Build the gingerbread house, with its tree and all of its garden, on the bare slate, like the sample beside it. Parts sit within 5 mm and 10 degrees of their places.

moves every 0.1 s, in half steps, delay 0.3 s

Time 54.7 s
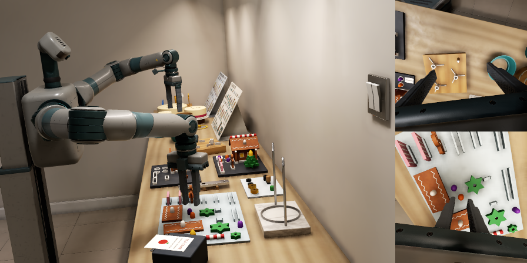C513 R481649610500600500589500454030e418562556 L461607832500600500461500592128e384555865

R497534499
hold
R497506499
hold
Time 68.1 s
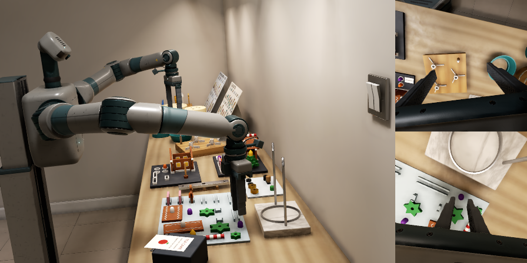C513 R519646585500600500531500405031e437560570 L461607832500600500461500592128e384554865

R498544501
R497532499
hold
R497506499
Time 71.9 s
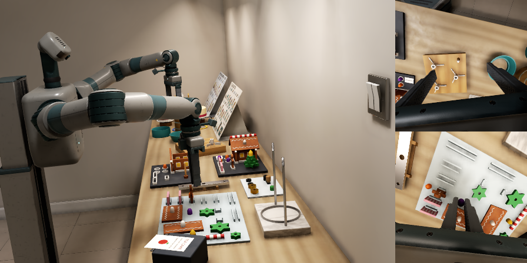C513 R481636637501600500532499405016e433551569 L461607832500600500461500592128e384554865

R434500623
R437502624
R439504625
R441506624e565482614
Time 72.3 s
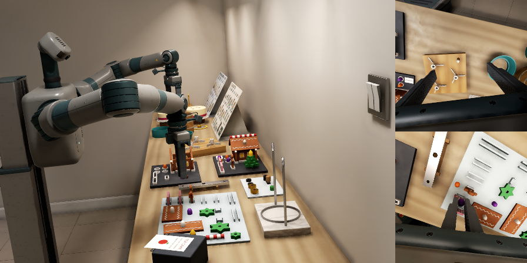C513 R471636655501600499532499405016e443546581 L461607832500600500461500592128e384555865

R444506625e561482622
R446508626e556486630
R449510627e552494635
R452510628e545500639
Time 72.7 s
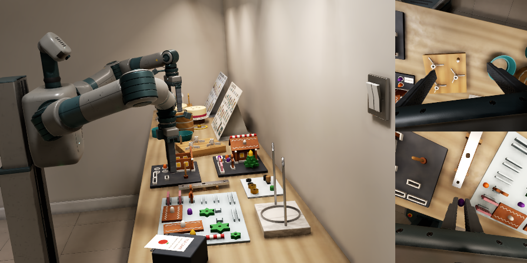C513 R461637677500600499532499405016e454542600 L461607832500600500461500592128e384554865

R453512628e539504640
R456514629e530508641
R460518627e522514642
R462520628e515518641
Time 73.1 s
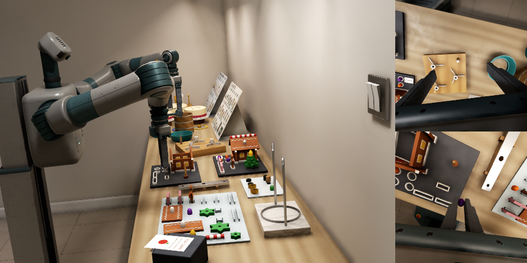C513 R452639700500600499532499405016e462541625 L461607833500600500461500592128e384554865

R462524628e508524640
R466526627e500528636
R470530616
R476532599
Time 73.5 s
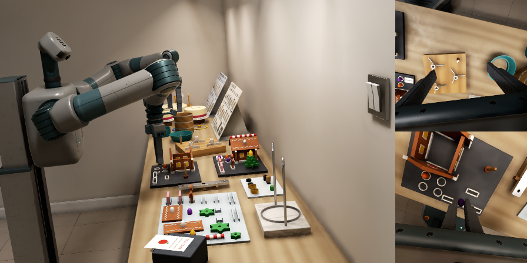C513 R446642722500600499532499405016e465543650 L461607833500600500461500592128e384554865

R482530572
R490526543
R496518521502498499500
hold
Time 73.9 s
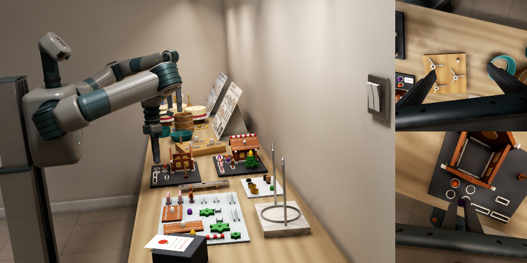C513 R441648742500600499532499405016e464548669 L461607833500600500461500592128e384555864

R498502501
R497500499502500499500
hold
hold
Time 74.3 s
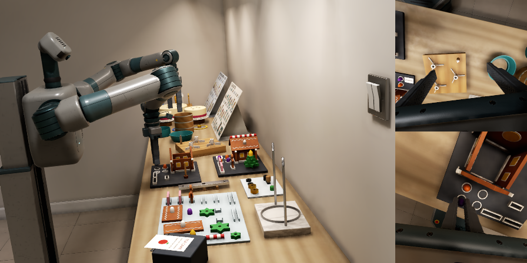C513 R440651746500600500533500406016e464550672 L461607832500600500461500592128e384554864

hold
hold
R500498496
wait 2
R498498496
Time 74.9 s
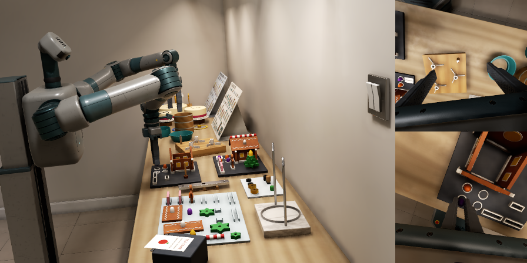C513 R440651747500600500533500406016e464550672 L461607833500600500461500592128e384555864

hold
hold
R499510498
R499520498
R498526496
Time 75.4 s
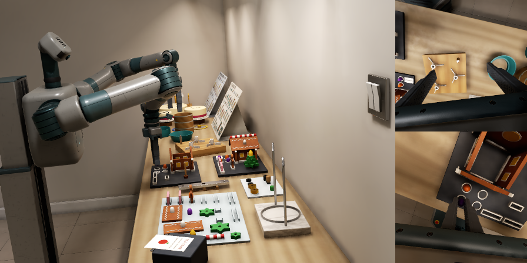C513 R440651746500600500533500406016e464550671 L461607833500600500461500592128e384555864

R498522496
R499514498
hold
hold
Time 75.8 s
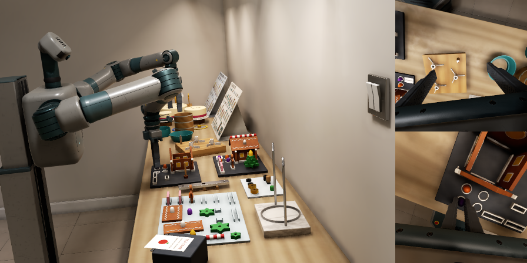C513 R440655746500600500533500406016e465553672 L461607833500600500461500592128e384555864

hold
hold
R497500499500500500514
hold
hold
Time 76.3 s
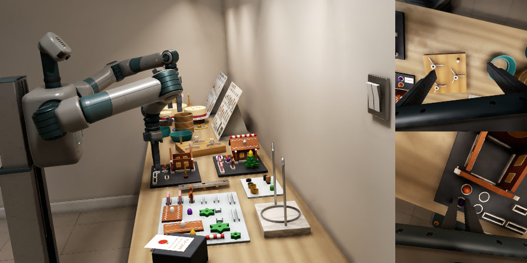C513 R441656746500600500533500406020e465554672 L461607833500600500461500592128e384554864

hold
R499494498
R499482498
R498464496
R501446487
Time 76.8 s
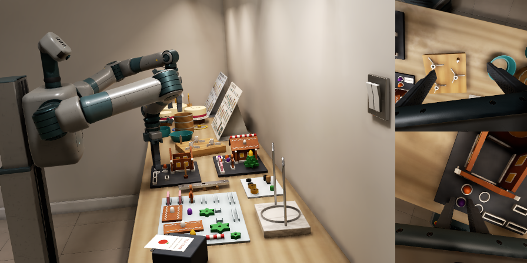C513 R440656746500600500533500406030e465554672 L461607833500600500461500592128e384555864

R506434474
R516434444
R523440415e502454410
R530452390
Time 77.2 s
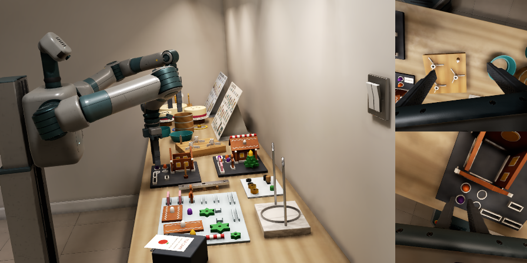C513 R441648744500600500533500406030e464549669 L461607833500600500461500592128e384554864

R534460380
R534470373
R534478373498502501500
R533484371
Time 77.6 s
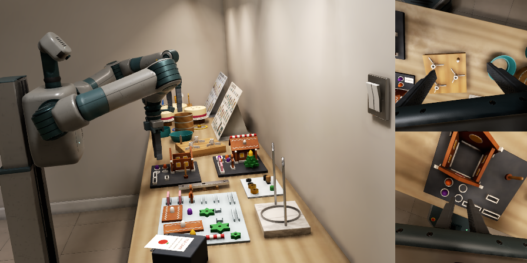C513 R446639728500600501533501406030e465541651 L461607832500600500461500592128e384554864

R536486373e478498368
R536488373e471500367
R537492370e464506366
R535496371e459512370
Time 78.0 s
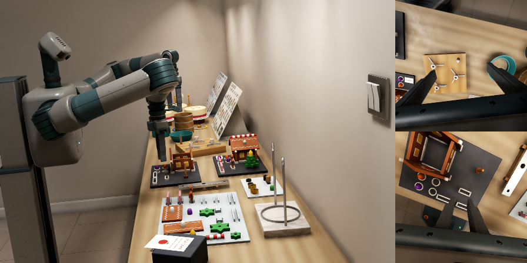C513 R452636706500600500532500405030e462540626 L461607833500600500461500592128e384554865

R537496370e452516373
R535498371e446518381
R535500371
R535504371
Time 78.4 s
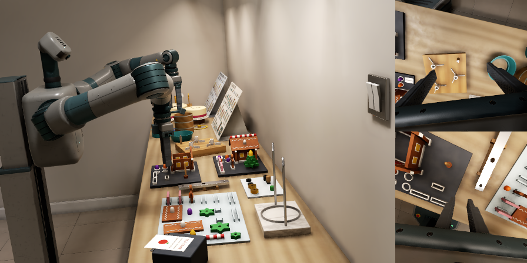C513 R459635684500600500532500405030e455542603 L461607832500600500461500592128e384554865

R536506373
R536508373e432528403
R536510373499502498500e432530414
R538512372e429530419
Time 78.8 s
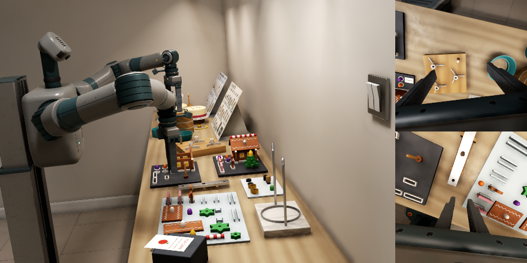C513 R466636662500600500532500405030e444546582 L461607832500600500461500592128e384555865

R536516373e433534428
R535520375e437536437
R533524380e447536451
R529530397e459530463
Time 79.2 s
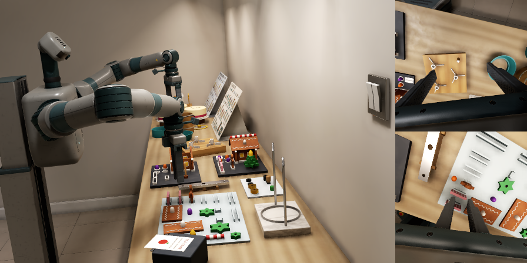C513 R472638640500600501531501405030e431552567 L461607832500600500461500592128e384555865

R522532417
R513528447
R507522471
R502514488
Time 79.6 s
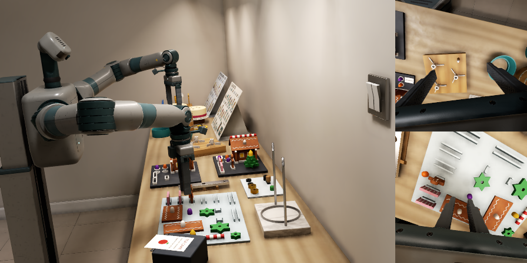C513 R478643621500600501531501405030e422558559 L461607832500600500461500592128e384554865

hold
hold
R500498500500502500500
hold
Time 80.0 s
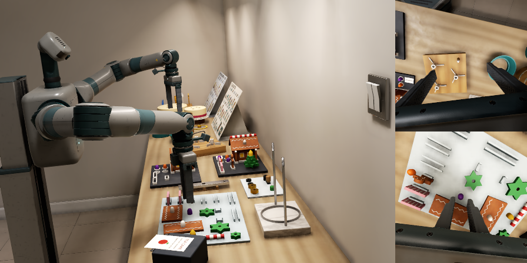C513 R479647618500600500531500405030e421559558 L461607832500600500461500592128e384554865

hold
R498512501
R499528503
R499544503
R498550501
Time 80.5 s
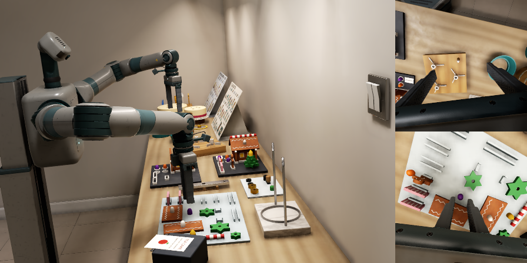C513 R479647618500600500530500405030e421560558 L461607832500600500461500592128e384554865

R498544501
R497532499
R497516499
hold
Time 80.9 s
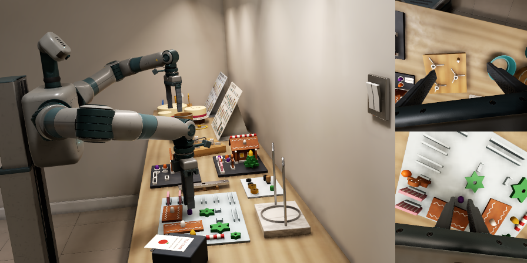C513 R479654618500600500531500405030e423562559 L461607832500600500461500592128e384554865

hold
R498500501
hold
hold
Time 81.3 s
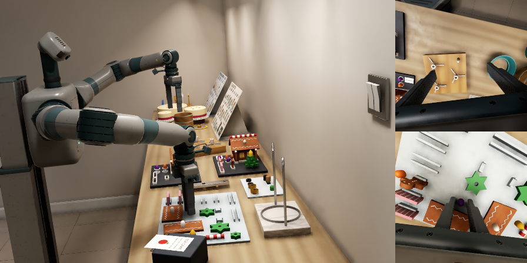C513 R479657618500600500530500405030e423563559 L461607832500600500461500592128e384554865

hold
hold
R498498501
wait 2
R498498501500498500497
R498498501500498500496
hold
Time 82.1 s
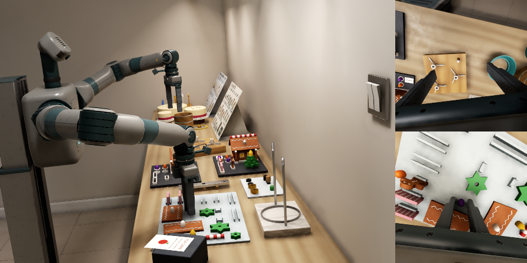C513 R479657618500600500530500405030e424563559 L461607832500600500461500592128e384554865

R497498499500500500497
hold
R497498499500500500497
hold
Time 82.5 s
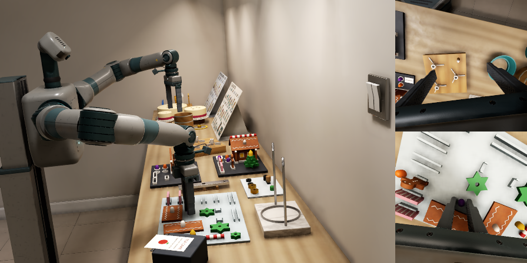C513 R479657618500600500531500405023e424563559 L461607832500600500461500592128e384554865

R498498501500500500497
hold
R500498500500500500497
hold
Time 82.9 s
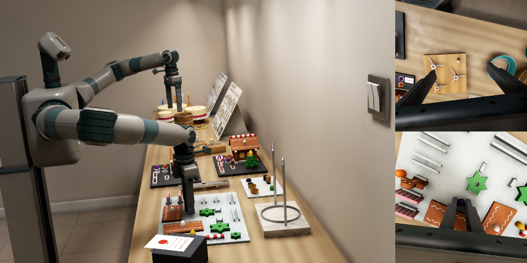C513 R479657618500600500531500405017e424563559 L461607832500600500461500592128e384554865

hold
R498490501
R496474502
R495448513e502476506
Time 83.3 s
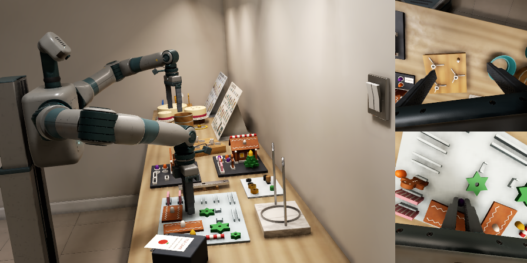C513 R479657618500600500531500405016e424563559 L461607832500600500461500592128e384554865

R490424532
R485412558
R478414583
R473422602e549448551
